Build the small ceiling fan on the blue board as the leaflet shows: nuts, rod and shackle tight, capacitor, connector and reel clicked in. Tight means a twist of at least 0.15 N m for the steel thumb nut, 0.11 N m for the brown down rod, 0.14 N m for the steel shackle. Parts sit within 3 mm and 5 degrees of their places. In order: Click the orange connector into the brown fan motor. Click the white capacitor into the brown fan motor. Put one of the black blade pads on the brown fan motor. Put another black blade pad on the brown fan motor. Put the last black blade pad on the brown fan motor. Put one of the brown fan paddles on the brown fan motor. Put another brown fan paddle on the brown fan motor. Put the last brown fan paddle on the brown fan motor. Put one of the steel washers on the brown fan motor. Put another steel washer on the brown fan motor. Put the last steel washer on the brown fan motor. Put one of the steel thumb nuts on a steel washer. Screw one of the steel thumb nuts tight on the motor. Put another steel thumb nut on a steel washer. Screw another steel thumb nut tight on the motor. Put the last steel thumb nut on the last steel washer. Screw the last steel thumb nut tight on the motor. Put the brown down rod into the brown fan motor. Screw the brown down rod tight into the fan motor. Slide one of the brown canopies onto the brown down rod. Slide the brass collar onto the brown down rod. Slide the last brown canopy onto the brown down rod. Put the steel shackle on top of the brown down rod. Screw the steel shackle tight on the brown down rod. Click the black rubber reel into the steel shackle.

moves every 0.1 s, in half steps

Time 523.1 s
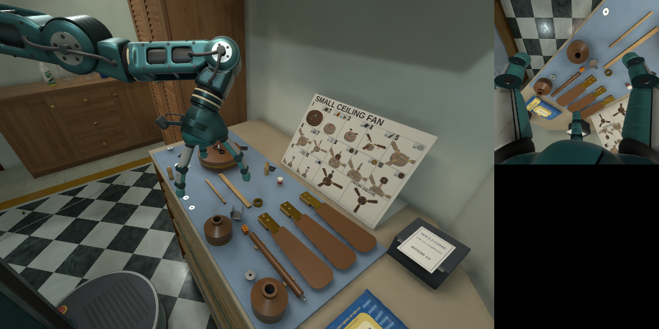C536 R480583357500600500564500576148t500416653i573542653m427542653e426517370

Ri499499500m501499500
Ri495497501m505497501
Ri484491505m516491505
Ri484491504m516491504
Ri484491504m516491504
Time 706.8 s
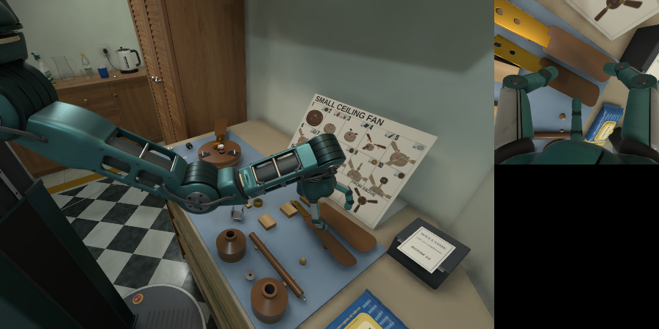C536 R555622361544590498553473420077t500458653i548528653m463521653e477582343

R512490496473434455500
R512492500473434455500
R513492506474434457500
R514490514472432460500
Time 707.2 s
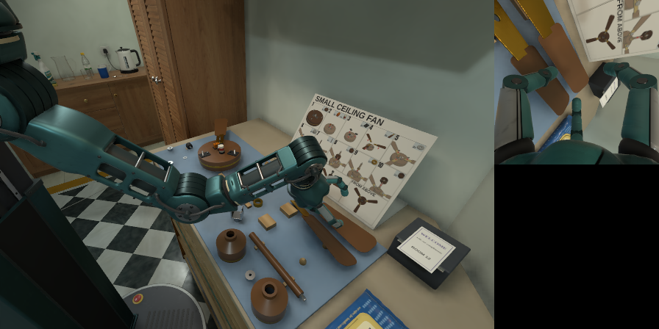C536 R559619362569572511569440460077t500458653i548528653m463521653e470590343

R515490518470432462500
R518492524469432464500
R516496528467430468500
R517498532466430471500
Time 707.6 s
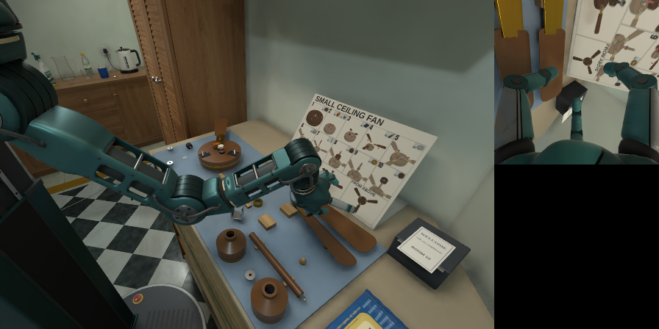C536 R562618367574558534559420510077t500458653i548528653m463521653e468592344

R517500532464430471500
R514502528462430473500
R512506527460430475500
R511508523456430478500
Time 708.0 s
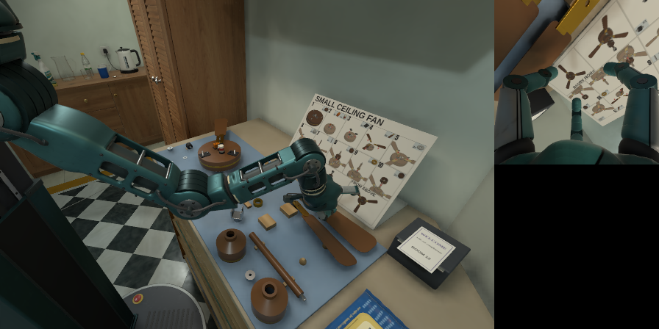C536 R565619374562558553525421556077t500458653i548528653m463521653e470590345

R509512519455430480500
R508512513451432485500
R509512507450432487500
R510510501448434487500
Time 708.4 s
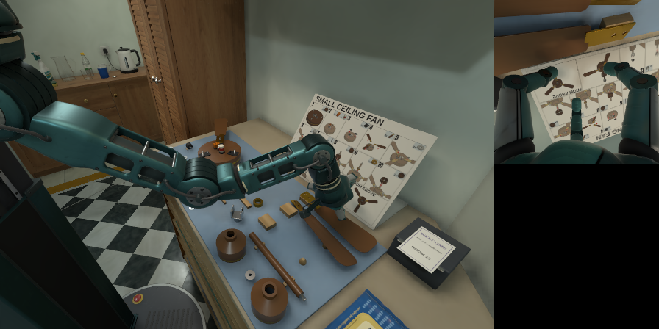C536 R567621376540572556480447582077t500458653i548528653m463521653e475584348

R508510497446434489500
R509508491445434494500
R510506484445434496500
R508504485445434496500
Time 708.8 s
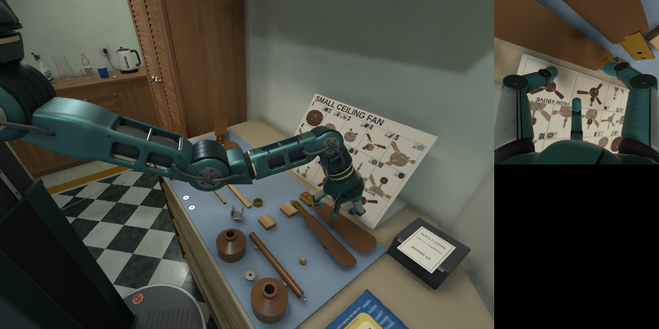C536 R568624374522588541443478579077t500458653i548528653m463521653e481575352

R506504485445436498500
R505506489449442499500
R501508494458450500500
R500510498470462500500
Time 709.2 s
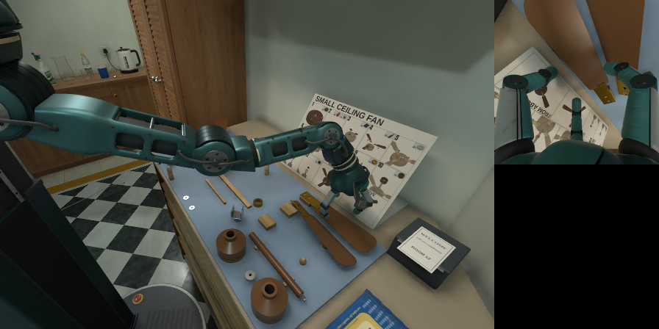C536 R568625371510599511412503547077t500458653i548528653m463521653e483568356

R500508500482476501500
R498506502492488501500
hold
R500500500
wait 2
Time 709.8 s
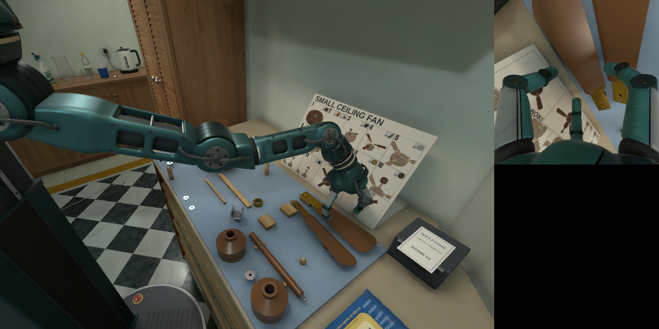C536 R568626371508599506408505540077t500458653i548528653m463521653e484567358

hold
hold
R500508500
R498518500
R498528500
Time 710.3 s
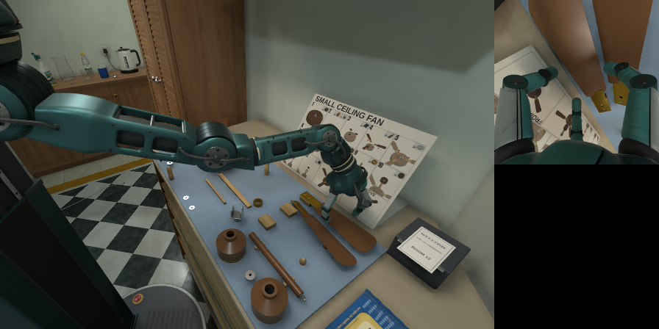C536 R568628371508599506408505540077t500458653i548528653m463521653e484567358

R500536498
R500530498
R500520500
R498512500500502500500
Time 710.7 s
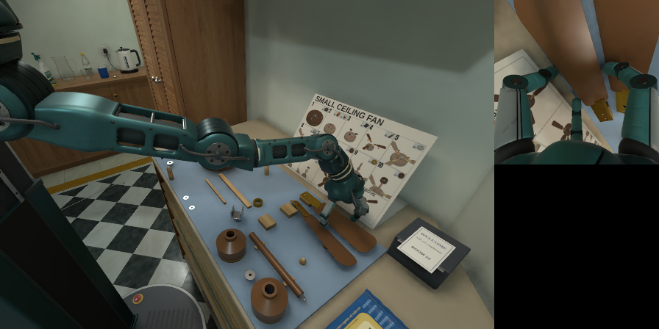C536 R568635371508599506408505540077t500458653i548528652m463521653e484564358

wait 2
R500502500i502501500
Ri503502500
hold
Ri499500500
Ri497498501
Ri495497501
Ri494496500
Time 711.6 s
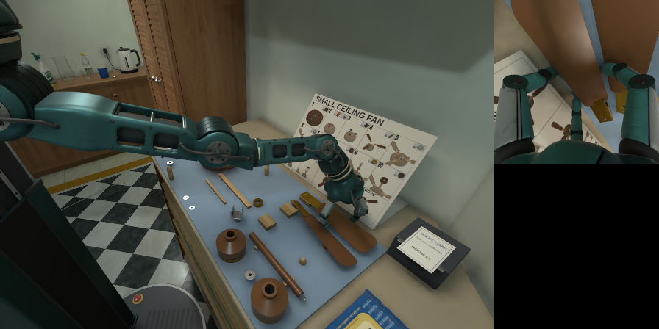C536 R568635370508600506409505540075t500458653i545526653m463521653e485564358

hold
R502500500i500500499
Ri502501499
Ri504503499
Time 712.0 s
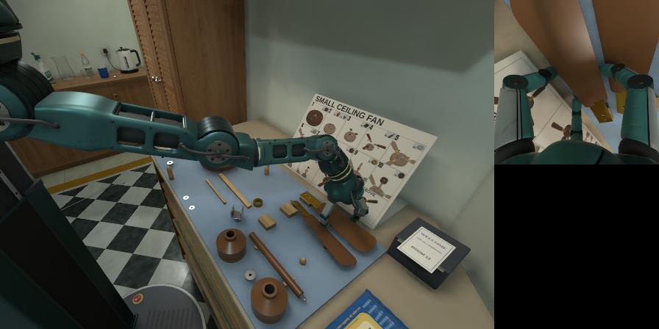C536 R568635370508599506409505540073t500458653i543525652m463521653e485564358

Ri504503500
Ri502501501
Ri500500501
Ri498499501
Ri498499501
Ri493496500
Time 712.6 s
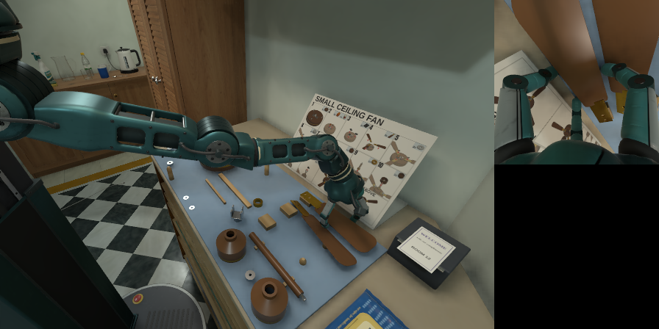C536 R568635370508599506409505540074t500458653i545526653m463521653e485563358

Ri493496500
Ri494497499
Ri495497499
Ri495497499m500500499
Rt500500499i494497499
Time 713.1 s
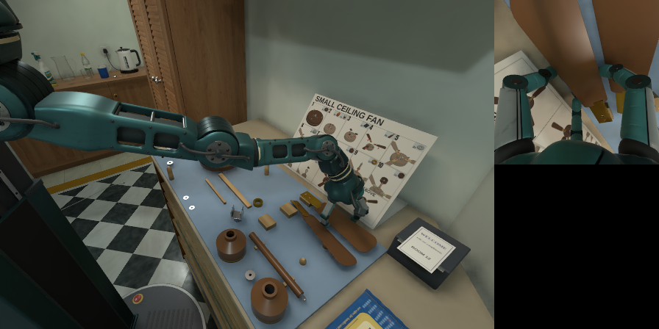C536 R568635370508599506409505541072t500457653i541524653m463521653e485564358

hold
Ri494496499
Rt500501500i493496499m502499500
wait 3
R500498500
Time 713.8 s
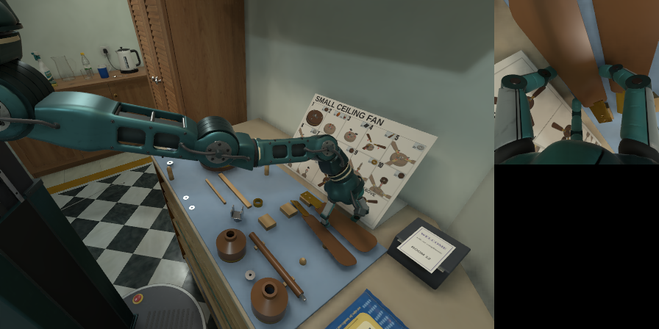C536 R568635370508599506409505540072t500457652i541524653m463521652e485564358

R500496500
hold
R500496500
hold
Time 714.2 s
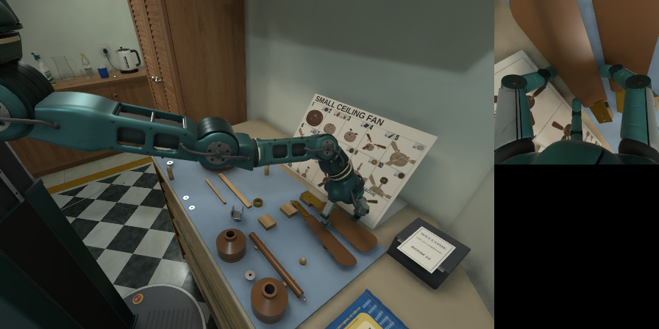C536 R568635370508599506409505540072t500457652i541524653m463521652e485564358

hold
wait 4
R498494500
R498488500
R498476500
